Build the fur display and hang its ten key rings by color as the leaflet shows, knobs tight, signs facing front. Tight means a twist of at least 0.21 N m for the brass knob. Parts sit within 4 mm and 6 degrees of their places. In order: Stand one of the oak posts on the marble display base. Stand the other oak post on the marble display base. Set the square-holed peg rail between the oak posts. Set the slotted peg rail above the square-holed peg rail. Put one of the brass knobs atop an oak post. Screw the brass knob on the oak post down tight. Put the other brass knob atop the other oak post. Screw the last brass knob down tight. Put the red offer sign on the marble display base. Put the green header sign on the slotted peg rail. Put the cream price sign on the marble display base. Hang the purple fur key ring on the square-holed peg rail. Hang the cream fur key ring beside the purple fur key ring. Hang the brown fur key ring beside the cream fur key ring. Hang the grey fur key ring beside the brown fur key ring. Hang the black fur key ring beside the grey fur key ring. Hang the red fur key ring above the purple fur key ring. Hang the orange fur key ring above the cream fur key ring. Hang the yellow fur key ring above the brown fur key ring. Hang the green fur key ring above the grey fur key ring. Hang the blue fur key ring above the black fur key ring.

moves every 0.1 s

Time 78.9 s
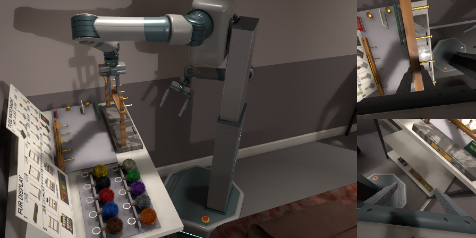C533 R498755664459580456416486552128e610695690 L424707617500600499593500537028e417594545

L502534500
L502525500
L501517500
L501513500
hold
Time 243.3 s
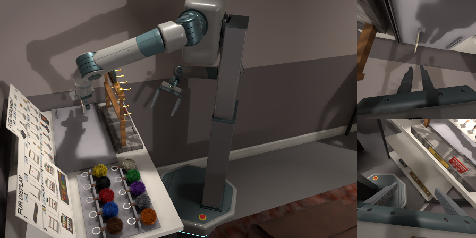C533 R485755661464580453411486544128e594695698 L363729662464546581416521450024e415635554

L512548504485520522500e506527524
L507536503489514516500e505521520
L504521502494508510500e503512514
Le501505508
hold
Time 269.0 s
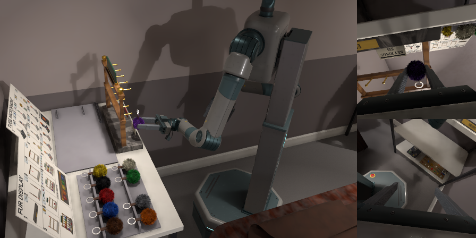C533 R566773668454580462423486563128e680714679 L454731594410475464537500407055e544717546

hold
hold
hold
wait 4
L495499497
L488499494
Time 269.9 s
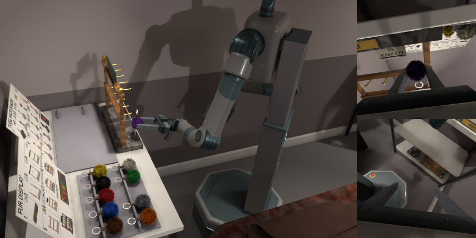C533 R566773668454580462423486563128e680714679 L453731594410474465537500407055e543716546

L479499490
L474500488
L475501489
L478503490
L486505494
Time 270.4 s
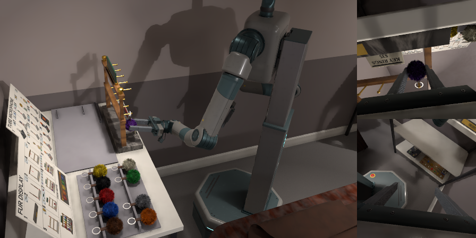C533 R566773668454580462423486563128e680714679 L443732590410474464537500407055e539715545

L492507496
hold
hold
L500500500
hold
hold
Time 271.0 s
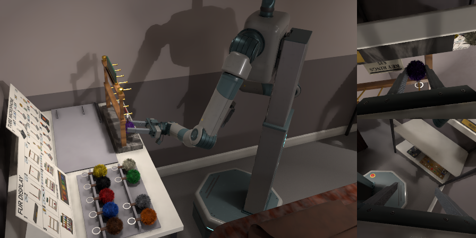C533 R566773668454580462423486563128e680714679 L441734589410474464537500407055e538715546

hold
L501499500500500500514
hold
hold
hold
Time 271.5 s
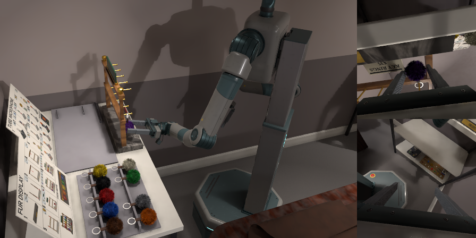C533 R566773668454580462423486563128e680714679 L441734589410474464537500407069e538715546

L503499501
L509501503
L518504506
L532508511501500498500
L543512513502499495500
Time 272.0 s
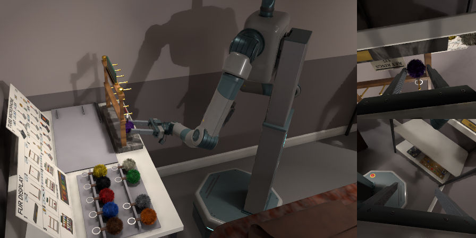C533 R566773668454580462423486563128e680714679 L447736591410475464537500407069e540716547

L549516507504499489500
L548517495506499484500e529502479
L539515475508499477500
L528512459510499473500
L514505449511499469500
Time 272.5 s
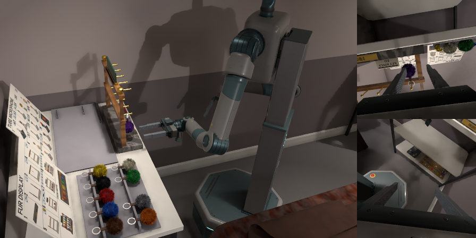C533 R566773668454580462423486563128e680714679 L462742585408504462538499408069e551715537

L504500448512499468500
L496494451513499468500
L492491455513500468500
L490489459512500469500e474449447
L490488462512500470500
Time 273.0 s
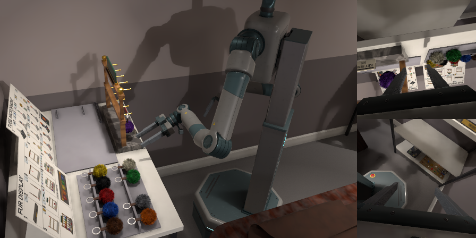C533 R566773668454580462423486563128e680714679 L460740566419548466538499408069e548700513

L489488464511500471500
L490489464511501472500
L490489462511501472500
L490489461511501472500
L489490460511501472500
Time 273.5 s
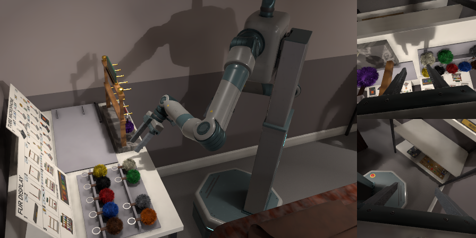C533 R566773667454580462423486563128e680714679 L456737552441576475537498407069e537675496

L489492460511501473500e479426471
L489498462511501475500e483438480
L490505466510500477500e487456488
L493512475508500482500e491480497
L496517485506500487500
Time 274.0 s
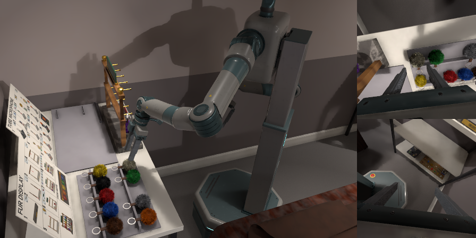C533 R566773668454580462423486563128e680714679 L451738536471595488535500406069e531653488

L500514493504500492500
hold
hold
hold
hold
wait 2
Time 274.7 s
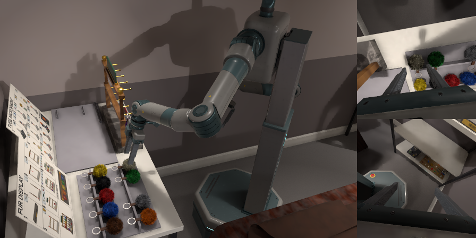C533 R566773668454580462423486563128e680714679 L451741535476597491535500406069e530654488

L500508500
L500517500499499500500
L500529500
L500534500
L500532500
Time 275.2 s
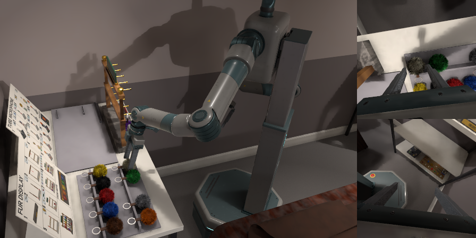C533 R566773668454580462423486563128e680714679 L451750535476597490536499407069e531660491

L501525501
L501515501
hold
hold
hold
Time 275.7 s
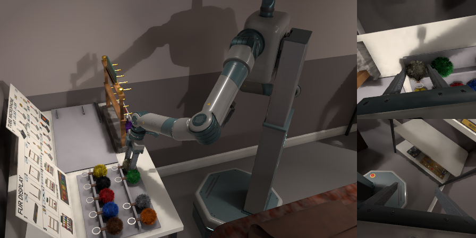C533 R566773668454580462423486563128e680714679 L451756535476597490536499407069e531665493

hold
L501499500500500500460
L501499500500500500460
L502499500500500500460
L501499501500500500490
L501499501500500500490
L501499501500500500490
L501495500
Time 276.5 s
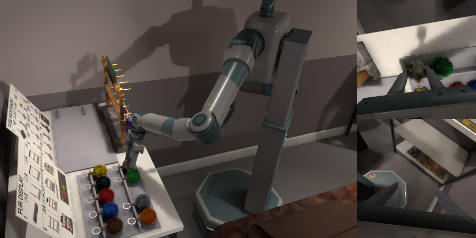C533 R566773668454580462423486563128e680714679 L451756535476597490536499407055e531665493

L501489500
L501480500
L501472500e498483493
L502466502499500502500
L502462504499500504500
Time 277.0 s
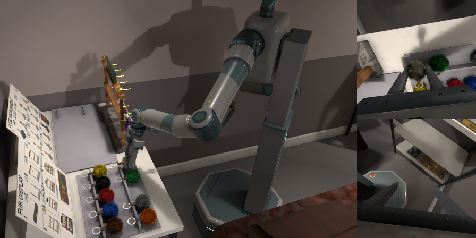C533 R566773668454580462423486563128e680714679 L451749535476596490536500407055e531660491

L505463510497500507500
L509466517496500510500
L515473527494500514500
L519480537493500518500e509525506
L522486544492500521500e513546514
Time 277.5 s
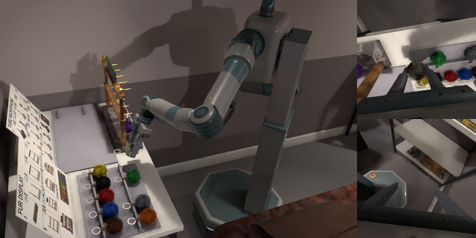C533 R566773668454580462423486563128e680714679 L454737542462591484536499407055e532656489

L523489548491500524500e516562523
L522491550491500526500e518570532
L522493551491500527500e519573539
L520494551491500527500e520573546
L518495552490500528500
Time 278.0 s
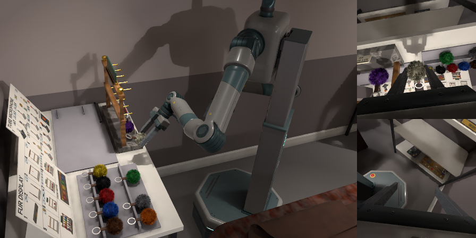C533 R566773668454580462423486563128e680714679 L462734561435571474536499407055e538682500

L515495553489500528500
L512495555489500529500
L508495558489500530500
L505495562489500532500e520554569
L499495565488500533500e521550573
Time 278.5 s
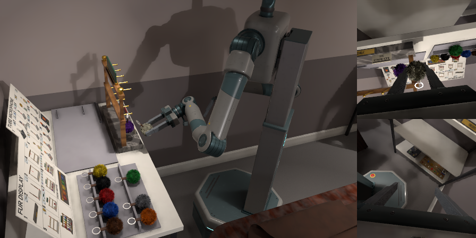C533 R566773668454580462423486563128e680714679 L466733582414537465538499407055e545706524

L493495568487501533500
L484496567487501532500
L475496564488501530500
L467497553490502526500
L462497539492502521500
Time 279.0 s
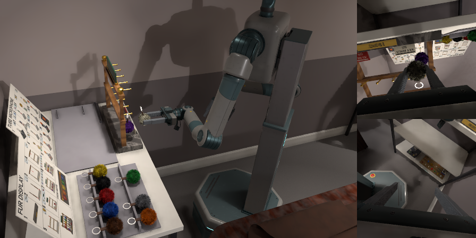C533 R566773668454580462423486563128e680714679 L459732607408492462538499408055e545719554

L463497522494501516500
L468497509496501512500
L477497501497501507500
L487498498
L494498498
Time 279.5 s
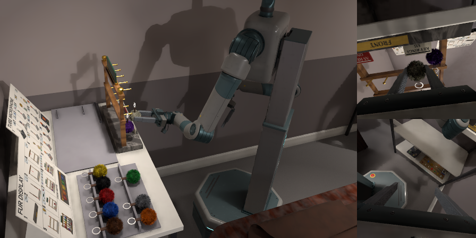C533 R566773668454580462423486563128e680714679 L447732612410474464537499407055e537719563

hold
hold
hold
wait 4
L494499497
L487499494501500501500
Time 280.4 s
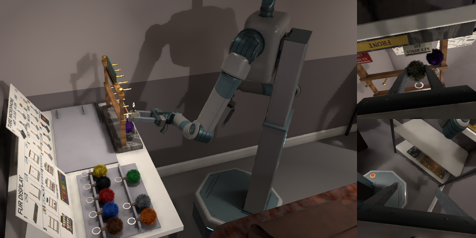C533 R566773668454580462423486563128e680714679 L446732612410474465537499407055e537719563

L478499491
L473500489
L474501489
L477503490
L485505493
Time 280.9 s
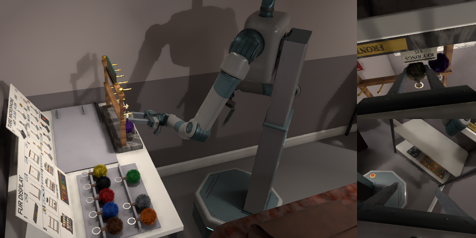C533 R566773668454580462423486563128e680714679 L436732608410473464537500407055e532717563

L491506496
L496505498
hold
hold
hold
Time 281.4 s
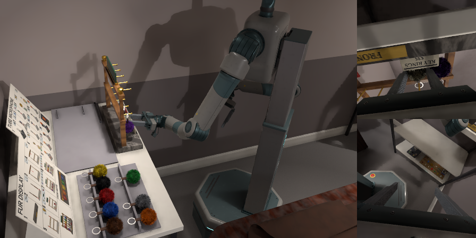C533 R566773668454580462423486563128e680714679 L434734607410474464537500407055e531716563

hold
L501499500500500500513
hold
hold
hold
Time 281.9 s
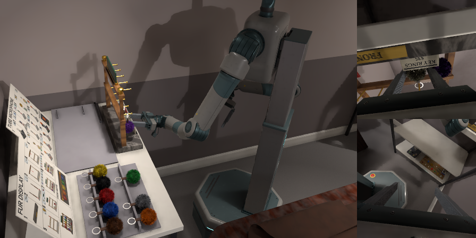C533 R566773668454580462423486563128e680714679 L434734607410474464537500407068e531716563

L504500501
L511502504
L521505508501500500500
L535508513502500500500e515507505
L545509512505501499500
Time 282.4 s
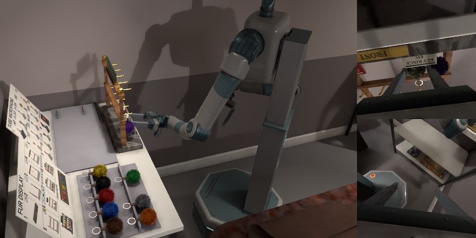C533 R566773668454580462423486563128e680714679 L439736609410474464537501407068e534718564

L549505506510502499500
L547495492516502498500
L541483474523503498500
L533475455529502497500
L525473438536502497500
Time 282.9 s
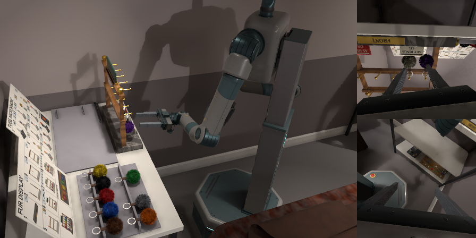C533 R566773668454580462423486563128e680714679 L455735607409484463534517408068e544719553

L517478428540500496500e519478424
L511485422543498497500
L506492422544496497500
L503498423545493497500
L500501426545491496500
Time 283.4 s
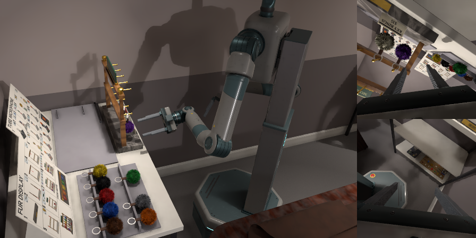C533 R566773668454580462423486563128e680714679 L461729575409513460538566435068e553709524

L499503428544489496500
L497503431544487496500e516458444
L496503432543485497500e516457448
L496502433542482497500e516456453
L495502434541480496500e519458458
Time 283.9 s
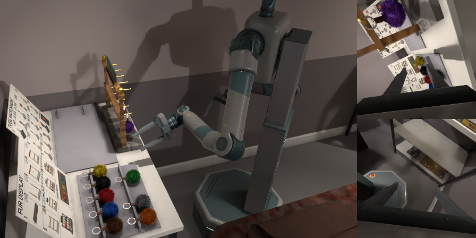C533 R566773668454580462423486563128e680714679 L460731547417542462548587491068e560693502

L495501435541478496500e521460464
L495501435540477496500e523465470
L495501434539475496500
L494500433537474496500
L493499432536472495500
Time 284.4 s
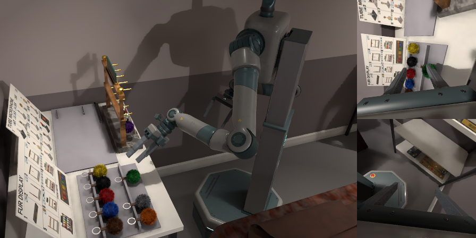C533 R566773667454580462423486563128e680714679 L458732524430563467547575546068e569679490

L493499431534470495500
L492499430533469494500
L492499428532467493500
L491499426530466493500
L491500423528465492500
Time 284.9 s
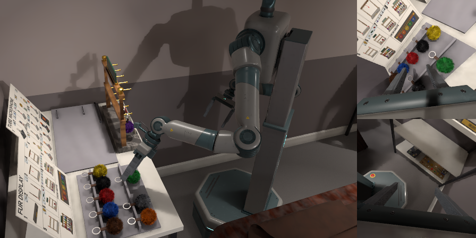C533 R566773668454580462423486563128e680714679 L454732492450583477518536591068e570675487

L491502421526465492500
L491504420523466491500
L491507422520468491500
L491512427516471491500
L492516436512475492500
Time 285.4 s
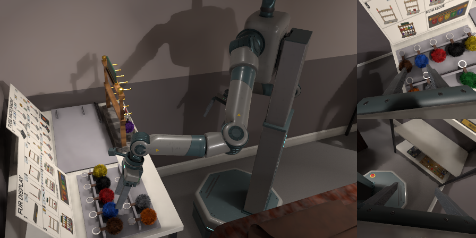C533 R566773667454580462423486563128e680714679 L451735461469594488477505597068e555671487

L495518454508483494500
L498517471504490496500
L500511485
L502506494499498499500
hold
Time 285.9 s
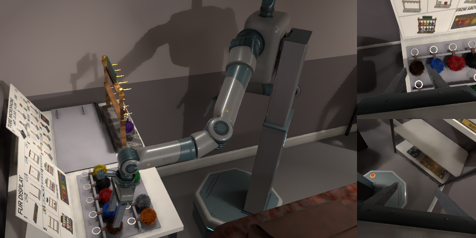C533 R566773668454580462423486563128e680714680 L449741449476597491462499593068e543668489

hold
L501499500
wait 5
L500498501
hold
hold
hold
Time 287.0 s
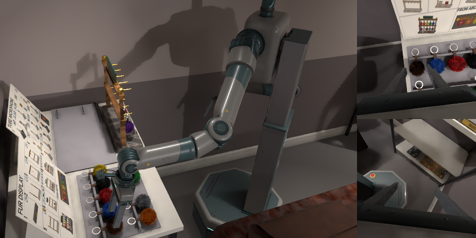C533 R566773668454580462423486563128e680714680 L449741448476597490462500592068e543668489

L500507501500501500500
L498516501500502500500
L498528502500503500500
L498534501
L499532501
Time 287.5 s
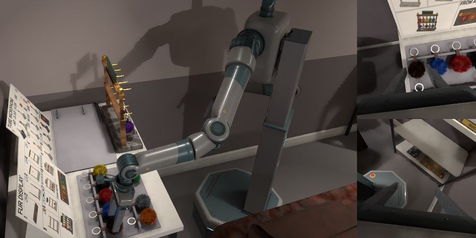C533 R566773668454580462423486563128e680714680 L448749448476597491464500593068e540670492

L500526501
L501515501
hold
L501501501
hold
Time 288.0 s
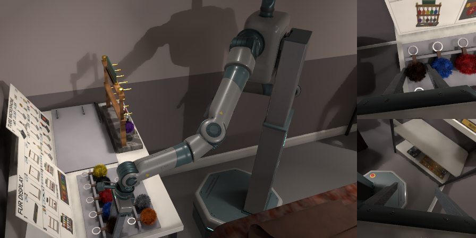C533 R566773668454580462423486563128e680714680 L448756449476597491464500593068e538673494

hold
L501499501499500500460
L501498501499500500460
L501499501500500500460
L501499500500500500490
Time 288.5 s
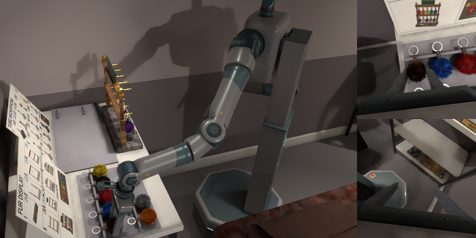C533 R566773668454580462423486563128e680714680 L448756449476597490464500593055e538673494

L501499500500500500490
L501498500500500500490
L501494500
L501487500
L501477500
L501469501
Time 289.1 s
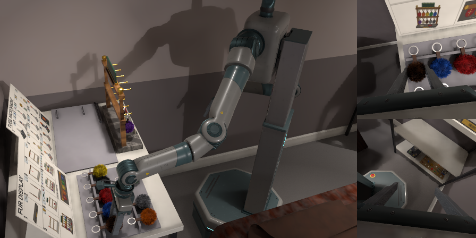C533 R566773667454580462423486563128e680714680 L448753448476597491464500593055e539672493

L502464505500500501500
L504464511499500502500e522490486
L507468524499499505500
L512473540498498507500
L517479556498496509500
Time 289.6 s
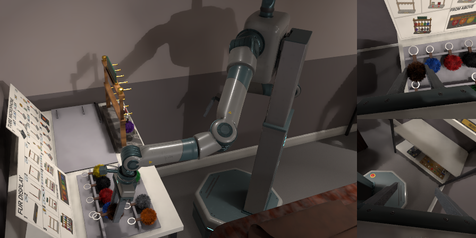C533 R566773668454580462423486563128e680714680 L449741454472595489463500593055e549670488

L520483568497494511500
L522488575496491513500
L523491579496489514500
L523494580496487514500
L523496580495486515500
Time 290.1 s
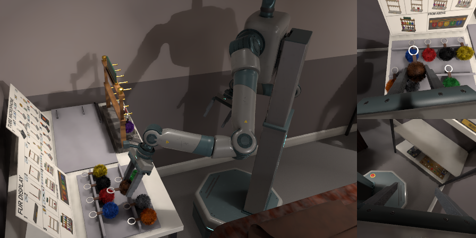C533 R566773668454580462423486563128e680714680 L457736482459589479453500588055e569684493

L522497581494485515500
L522497581493485516500
L522498580491486516500
L522498580490487516500
L521497580489488516500e512547564
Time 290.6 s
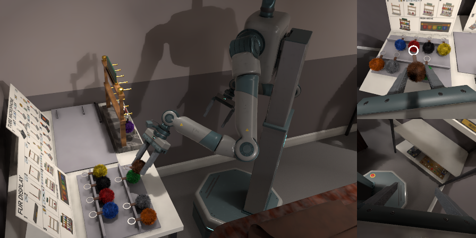C533 R566773668454580462423486563128e680714679 L465736510449577462438498578055e578704512

L520496580488490516500e511543567
L518496581486493517500e511538567
L516496581485496517500e513533567
L514495583484499518500e514528565
L512495584484502518500e513522560
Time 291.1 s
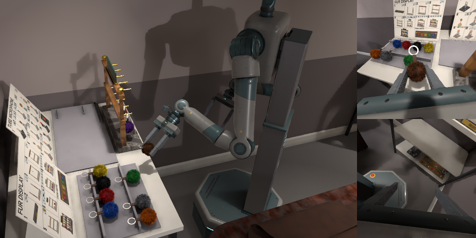C533 R566773668454580462423486563128e680714679 L472736545439554443430497571055e582719539

L509495585483505519500e511518554
L505495586483508519500e507514548
L499495587483510520500e500511543
L493495588484512520500e491509539
L486496588485514520500e481507536
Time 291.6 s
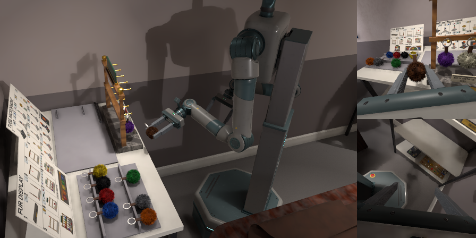C533 R566773668454580462423486563128e680714679 L473734578423523440438497578055e584725559

L479497587486515519500e472506534
L473497585486515519500
L468497583488515518500
L465497581489514517500
L460496577491512516500
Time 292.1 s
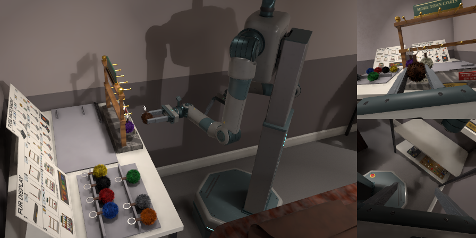C533 R566773668454580462423486563128e680714679 L462733612412491454454498589055e570727574

L456495567492510514500
L450495549494508511500
L449496530496505507500
L455497512
L467498501499502501500
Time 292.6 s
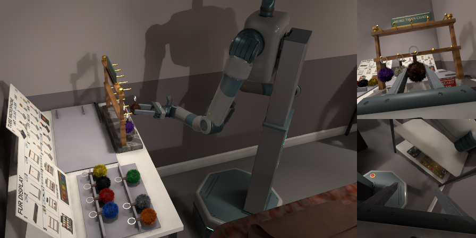C533 R566773668454580462423486563128e680714679 L444732631410474464463500593055e551724589

L481498497
hold
hold
hold
hold
hold
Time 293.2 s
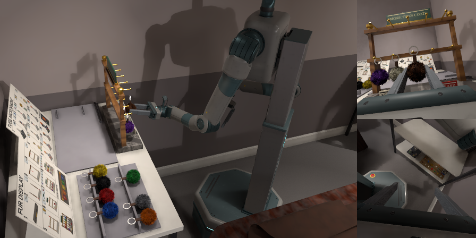C533 R566773668454580462423486563128e680714679 L439732631410474466464501593055e547723589

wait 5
L501500498
hold
hold
hold
hold
L494499496
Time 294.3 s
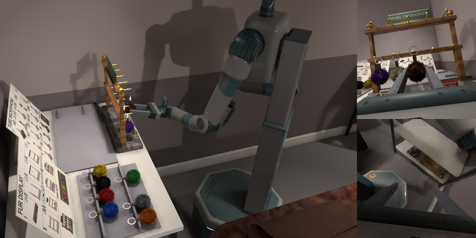C533 R566773668454580462423486563128e680714679 L439732630410474466464501593055e547723588

L486499493501499500500
L477498489
L472499486501499499500
L473501486
L477502489501500499500
